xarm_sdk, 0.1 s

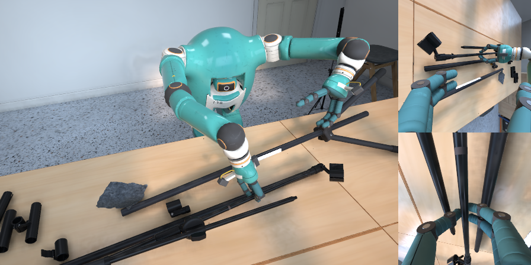R 731 -120 64, 10 30 -95, -97 -17 -16, 6, tips 0 -12 145, 12 11 145, -12 12 146. L 631 129 221, 30 -58 -75, -4 -80 60, 105, tips 0 101 129, 12 -21 146, -12 -21 146. Camera 1230 -389 697, -80 18 -58, 25 97 -6
right.set_servo_cartesian([731.3, -120.1, 63.8, -170.5, 16.1, -77.6])
right.set_gripper_position(43)
right.move_thumb(0.0, -11.9, 144.6)
right.move_index(11.5, 10.8, 145.4)
right.move_middle(-11.5, 12.3, 145.9)
left.set_servo_cartesian([630.6, 128.7, 220.9, 141.5, -15.4, 8.9])
left.set_gripper_position(707)
left.move_thumb(0.0, 100.7, 129.2)
left.move_index(11.5, -21.3, 146.3)
left.move_middle(-11.5, -21.3, 146.5)

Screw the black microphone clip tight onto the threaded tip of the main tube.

right.set_servo_cartesian([730.6, -120.0, 48.1, -170.4, 15.0, -77.6])
right.set_gripper_position(0)
right.move_thumb(0.0, 14.6, 129.5)
right.move_index(11.5, -12.8, 131.8)
right.move_middle(-11.5, -9.6, 135.5)
left.set_servo_cartesian([624.0, 124.5, 226.6, 141.5, -15.2, 8.8])
left.set_gripper_position(706)
left.move_thumb(0.0, 99.9, 130.0)
left.move_index(11.5, -21.7, 146.4)
left.move_middle(-11.5, -21.5, 146.7)
